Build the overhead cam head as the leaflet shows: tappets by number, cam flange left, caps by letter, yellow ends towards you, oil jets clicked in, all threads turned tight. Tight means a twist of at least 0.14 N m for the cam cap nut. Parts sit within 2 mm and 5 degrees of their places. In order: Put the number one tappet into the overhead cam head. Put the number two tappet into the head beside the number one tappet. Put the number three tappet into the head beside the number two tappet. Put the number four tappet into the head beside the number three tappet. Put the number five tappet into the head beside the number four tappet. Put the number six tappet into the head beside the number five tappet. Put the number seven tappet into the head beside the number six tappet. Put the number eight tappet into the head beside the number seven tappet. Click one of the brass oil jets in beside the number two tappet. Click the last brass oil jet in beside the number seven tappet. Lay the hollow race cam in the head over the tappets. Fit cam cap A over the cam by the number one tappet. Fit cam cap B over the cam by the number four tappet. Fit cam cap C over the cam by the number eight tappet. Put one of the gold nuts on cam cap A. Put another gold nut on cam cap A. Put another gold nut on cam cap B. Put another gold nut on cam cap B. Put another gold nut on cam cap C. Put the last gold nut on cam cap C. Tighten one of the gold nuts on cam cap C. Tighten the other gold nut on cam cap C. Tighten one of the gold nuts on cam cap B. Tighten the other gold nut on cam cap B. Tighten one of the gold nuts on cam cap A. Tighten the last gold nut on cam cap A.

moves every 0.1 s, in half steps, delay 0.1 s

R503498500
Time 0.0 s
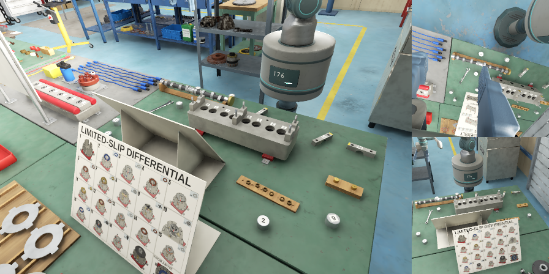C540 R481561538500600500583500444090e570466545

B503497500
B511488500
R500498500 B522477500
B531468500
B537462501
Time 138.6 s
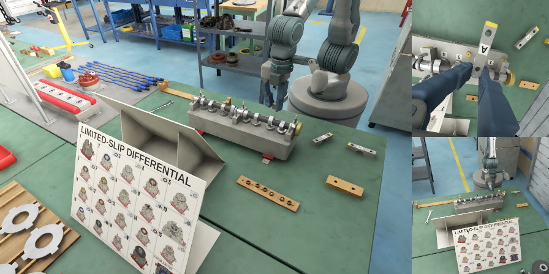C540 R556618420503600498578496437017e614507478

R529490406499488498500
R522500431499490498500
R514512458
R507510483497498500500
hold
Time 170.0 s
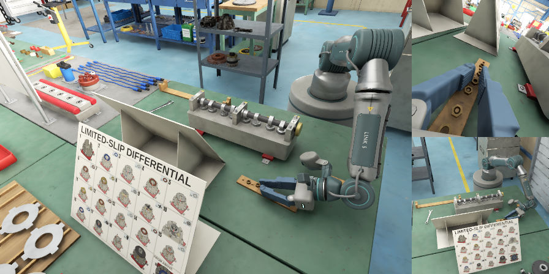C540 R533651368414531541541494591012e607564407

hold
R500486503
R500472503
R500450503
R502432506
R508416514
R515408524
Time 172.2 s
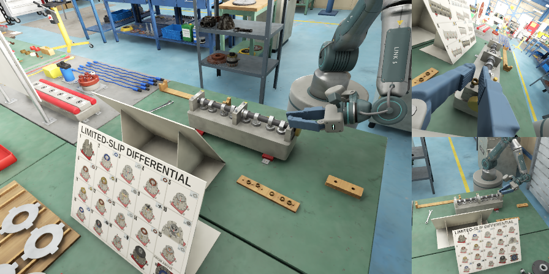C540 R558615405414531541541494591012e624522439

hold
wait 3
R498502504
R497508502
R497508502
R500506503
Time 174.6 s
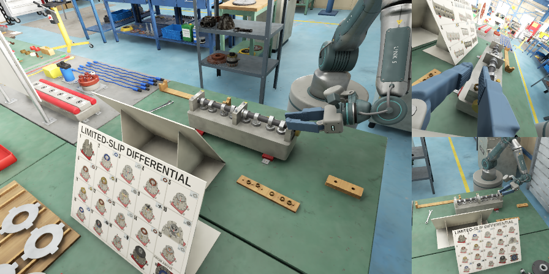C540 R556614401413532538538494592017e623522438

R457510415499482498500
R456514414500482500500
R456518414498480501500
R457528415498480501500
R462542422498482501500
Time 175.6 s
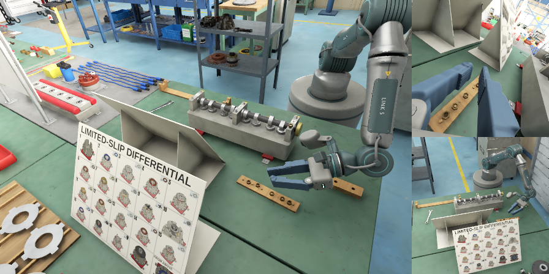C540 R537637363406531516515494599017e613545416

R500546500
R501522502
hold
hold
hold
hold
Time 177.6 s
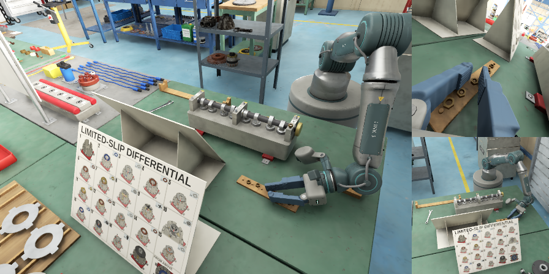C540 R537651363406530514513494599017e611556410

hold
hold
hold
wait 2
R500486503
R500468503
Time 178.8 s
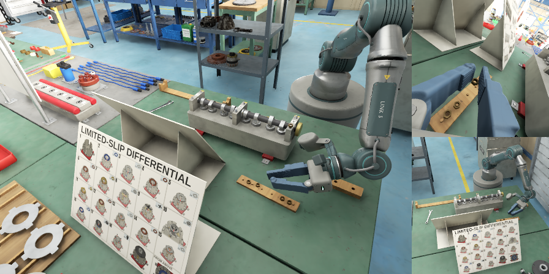C540 R537634364406531514513494599012e613545417

R528412561499506498500
R538434578500508500500
R547454590500510500500
R551476596500510500500
R552488601500510500500
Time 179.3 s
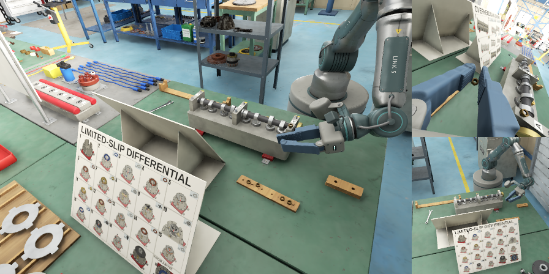C540 R548614383407532519518495598012e621524437

R553494602500512500500
R553496602500512500500
R552498601501512502500
R547498594501512502500
R535508571
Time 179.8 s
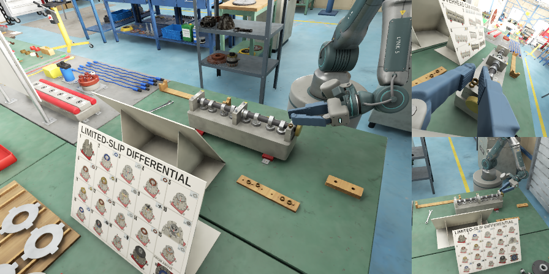C540 R560612407408531526526495597012e627517447

R522516545502506499500
R511512522
hold
hold
hold
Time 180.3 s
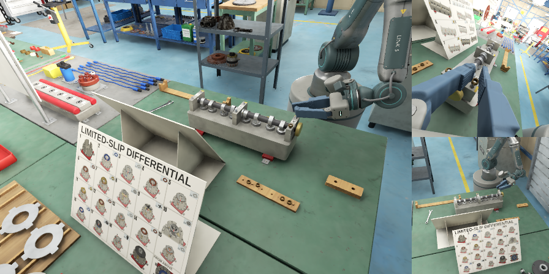C540 R566615417410531530529494595012e629515449

hold
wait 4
R497506502
R497512502
R497510502
R500504503
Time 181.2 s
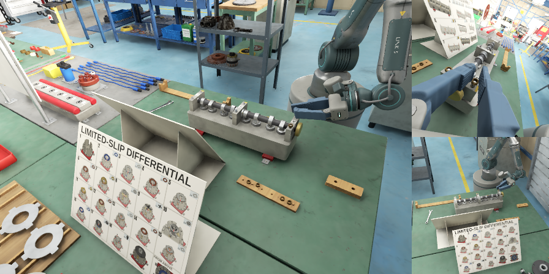C540 R566616417410531530530494595012e629516448

R500502503
R500504503
R500504503
R500504503
hold
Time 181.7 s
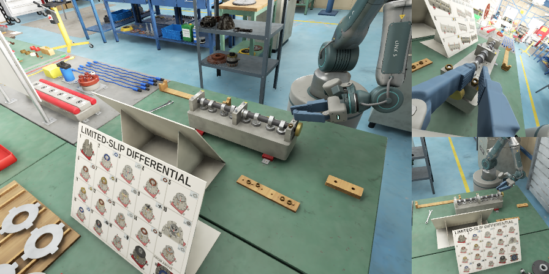C540 R565618417410531530530494595012e628517446

hold
hold
R500502503500500500505
hold
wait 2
R500488503
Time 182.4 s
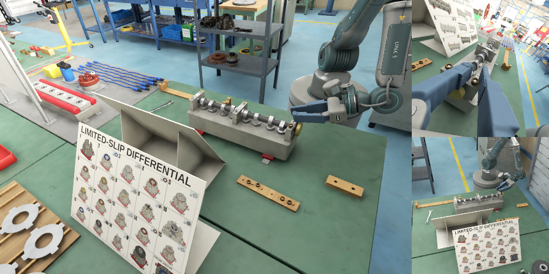C540 R565619417410530530530494595017e628517446

R500470503
R493464483
R479472446499496498500
R467484416499492498500
R462492402500490500500
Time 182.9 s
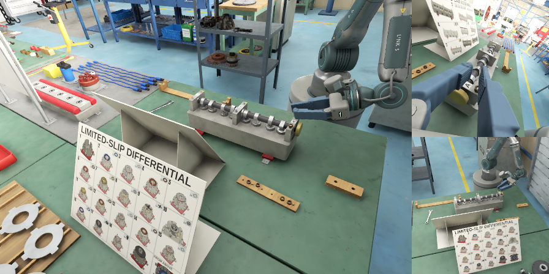C540 R563613412410531529529494596017e628516448

R461494397498490501500
R463496396498490501500
R461498397498490501500
R461502397498490501500
R461516400500488503500
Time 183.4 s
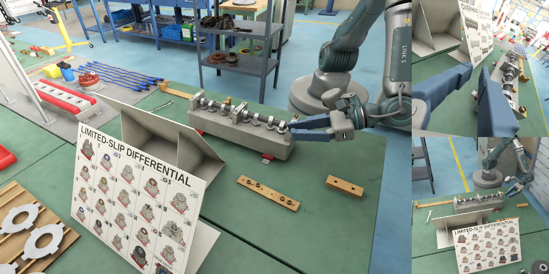C540 R553612384408532522522494597017e623524436

R466536407500488503500
R470560420500490500500
R477580440500492500500
R485594462498494501500
R492602481
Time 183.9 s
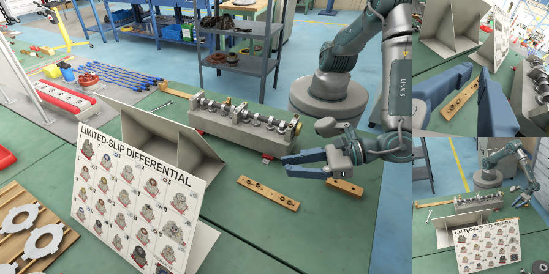C540 R544625361406531516515494599017e618540419

R497592495
R500568500
R501540502
R500516503
R500502503
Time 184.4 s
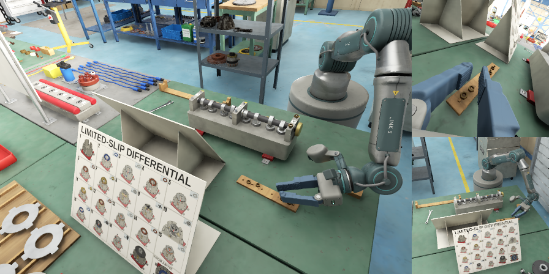C540 R543646358406530515514494599017e616554410

hold
hold
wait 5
R501506502
R502514503500498500500
R502516503
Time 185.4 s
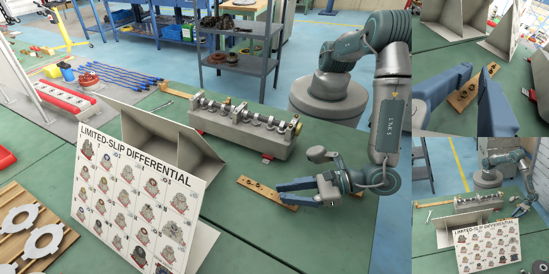C540 R543647358406531514513495599017e616555409

R500512503
R498512501
R498510501
hold
hold
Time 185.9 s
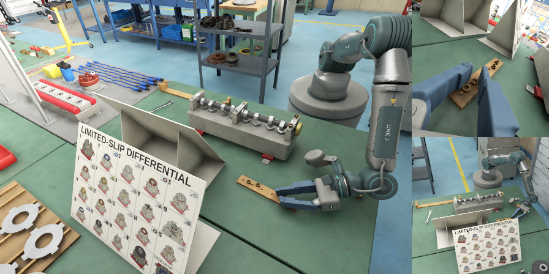C540 R543651358406530514512494599017e616558408

R500498503500500500493
hold
hold
hold
hold
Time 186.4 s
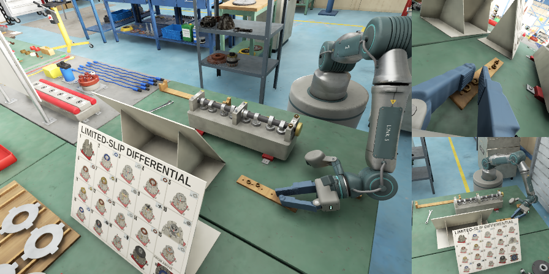C540 R543651358406530514512494599012e616558408

hold
R500486503
R500470503
R500446503
R501426504
R496410512
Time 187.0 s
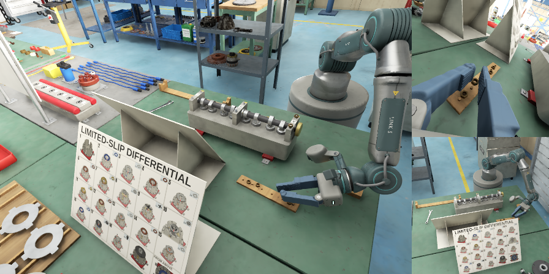C540 R544643358406530513512494599012e616554410

R492404523
R485408540499504498500
R477418558
R470436575500506500500
R469454588500508500500
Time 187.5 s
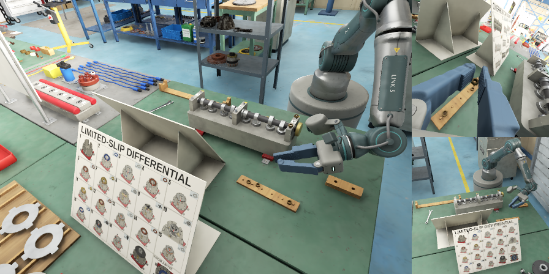C540 R540620368406531515514495599012e616536424

R467472595500508500500
R464484597500508500500
R463490600500508500500
R465490599500508500500
R465490599500508500500
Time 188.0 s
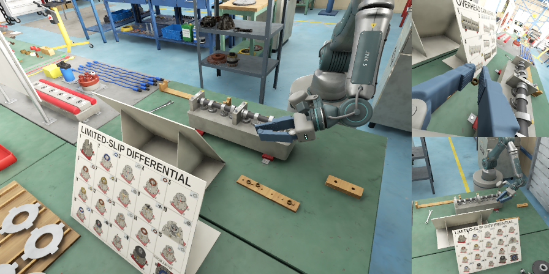C540 R530615394407532520520495598012e612524438

R465492599501508502500
R466492600501508502500
R466492598500508500500
R467492595500508500500
R469494588500508500500
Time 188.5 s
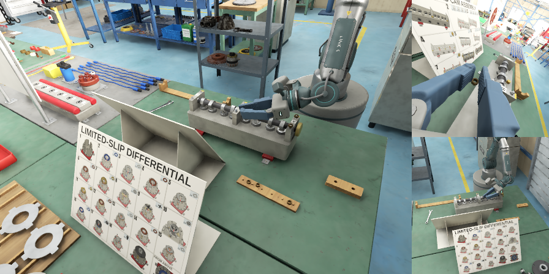C540 R520613420409531526526495596012e608518451

R479502567
R487510541501504502500
R496510518
R501504504
hold
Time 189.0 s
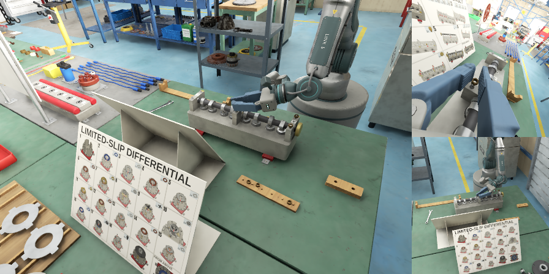C540 R516615432409531529529494596012e605516456

hold
hold
hold
hold
R503498500
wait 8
R500502500
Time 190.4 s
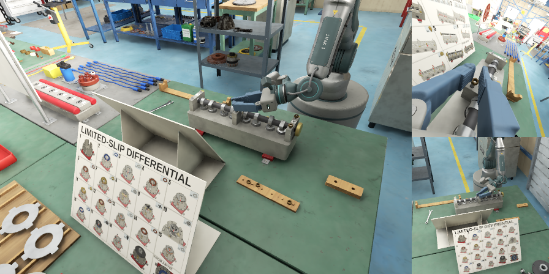C540 R516615432410531530529494595012e605516456

R498506501
R498508501
hold
R501504502
R501504502
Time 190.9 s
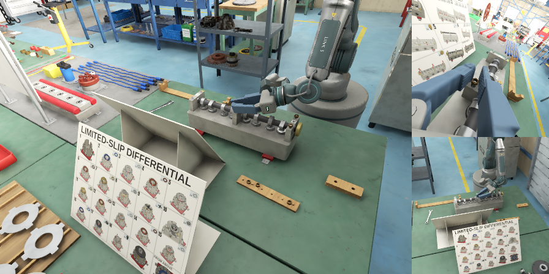C540 R516617432409530530529494595012e604517455

R501504502
R501502502
hold
R501500502
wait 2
R501500502499500498505
hold
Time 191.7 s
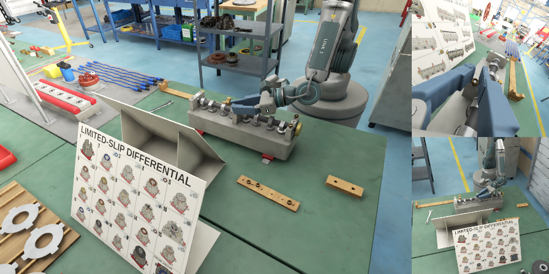C540 R516618432409530530529494595012e603518454

R501500502500500500500
hold
hold
hold
R503488500
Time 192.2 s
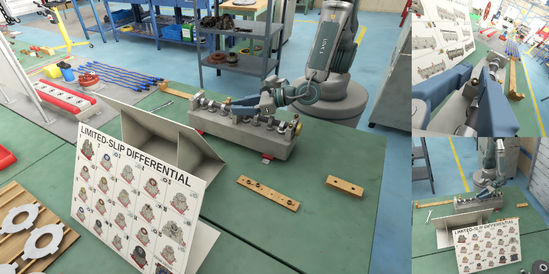C540 R516618432410531530529494595017e603518454

R503474500
R504466485500504500500
R506470454499508498500
R510480421499514498500
R512490406499516498500
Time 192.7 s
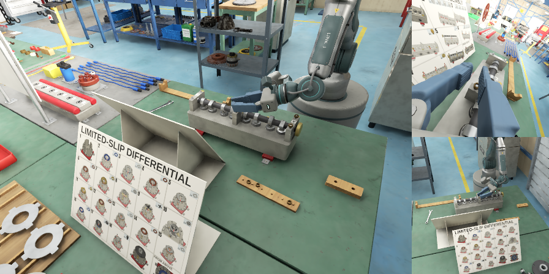C540 R517612425411532533533495594017e605518451

R513496400500518500500
R513494400500518500500
R513500400500516500500
R512506403500516503500
R511524409500514503500
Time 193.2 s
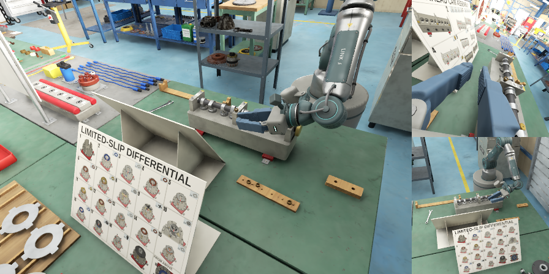C540 R520612400418533547548494588017e604529435

R510544414500514503500
R507562431501510502500
R504580450501508502500
R502590472500504503500
R501596487
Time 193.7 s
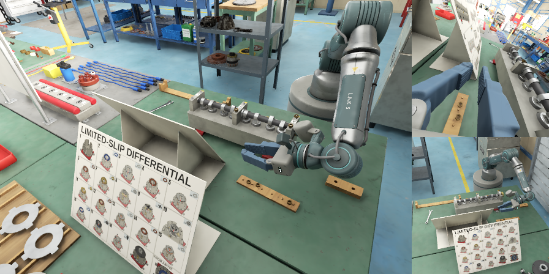C540 R522626379425532558559494580017e600553415

R500582497
R501562502
R501536502500500500500
hold
R500500503
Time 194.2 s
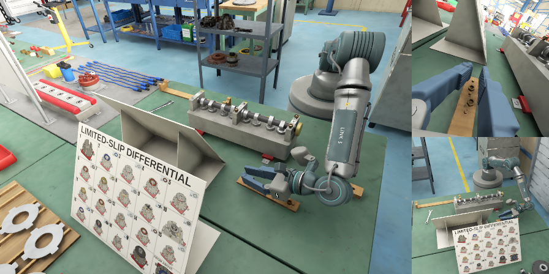C540 R523645377425530558560494580017e598566409

hold
hold
hold
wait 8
R500508503
R501518504
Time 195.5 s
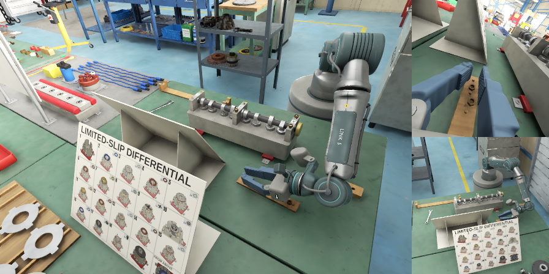C540 R522646377425531558560494580017e598567408

R501518504
R500512503
R501510502
R501510502
hold
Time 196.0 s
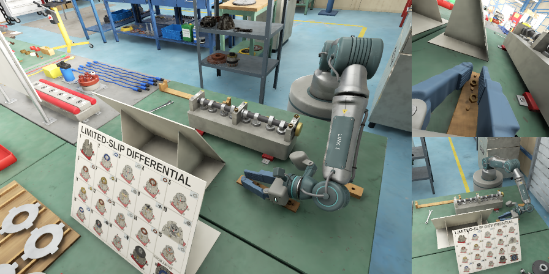C540 R522650377425531558560494580017e598570407

R500500503
R500498503500500500493
hold
hold
hold
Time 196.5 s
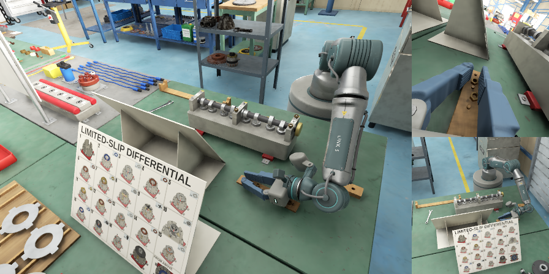C540 R522651377425530558560494580012e598570407

hold
hold
R500486503
R500468503
R500442503
R501422504
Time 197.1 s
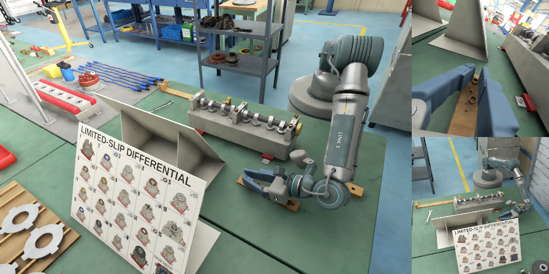C540 R522647377425531558560494580012e598568408

R501406509
R502400520
R501402539
R502412558
R502430579
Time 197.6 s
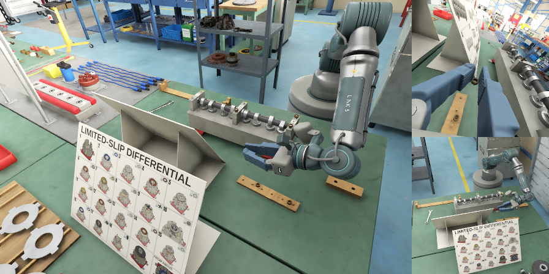C540 R523622383424531558559494580012e601551417

R503450594500502500500
R504468603
R507484606
R506492609
R506496609
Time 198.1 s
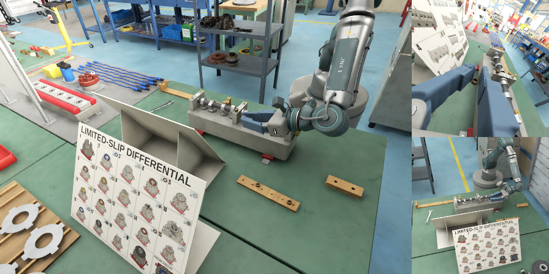C540 R524613409424531558559495580012e603531434

R506498609
R505498607
R505496607
R506498599
R505506573
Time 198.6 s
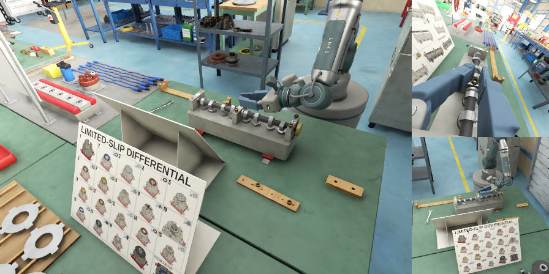C540 R525612438424531558559495580012e605520449

R504514544
R503512518
R502504506
hold
hold
hold
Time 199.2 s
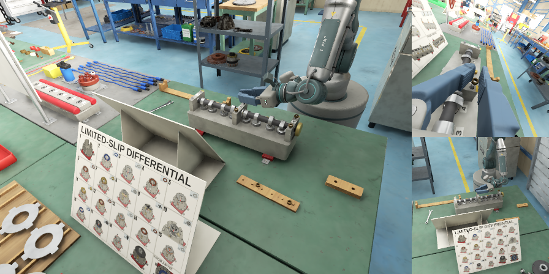C540 R525615446425531558560494580012e604518453

hold
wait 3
R501504502497500502500
R503510500493500505500
R503510500495500503500
R501506502
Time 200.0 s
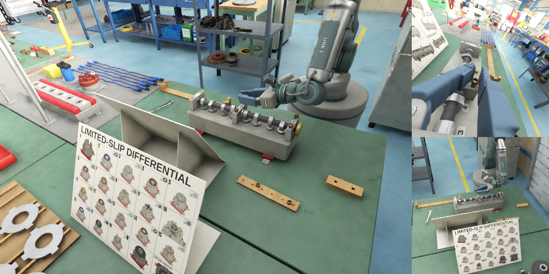C540 R526617446424531558560498580012e604518453

R501504502
R501504502
R501504502
R501504502
hold
